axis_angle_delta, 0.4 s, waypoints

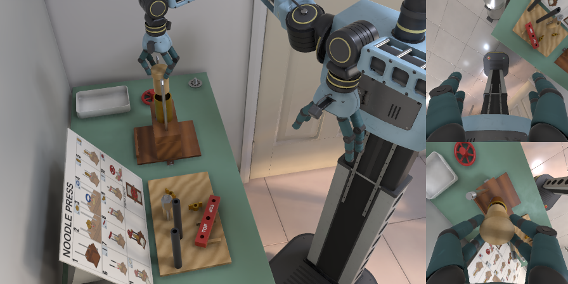R 259 -616 320, 0 0 -100, -45 89 0, 38, tips 19 -27 130, 19 27 131, -19 28 131, -19 -28 131. L 286 -14 472, 0 0 -100, 0 -100 0, 112, tips 19 66 131, 19 -66 131, -19 -66 131, -19 66 131. Base. Camera 906 263 1083, -50 -50 -71, -71 70 1

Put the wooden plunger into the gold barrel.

right position: 0.0 0.0 -3.1; rotation: 0.82 -0.57 0.02 0.5; gripper: 2.4; thumb: 0.0 1.5 -0.4; index: 0.0 -2.4 -0.8; middle: 0.0 -2.4 -0.8; ring: 0.0 2.4 -0.8
left position: 0.0 0.0 0.0; rotation: -0.73 -0.68 0.08 0.1
base: 0.0 0.0 0.0
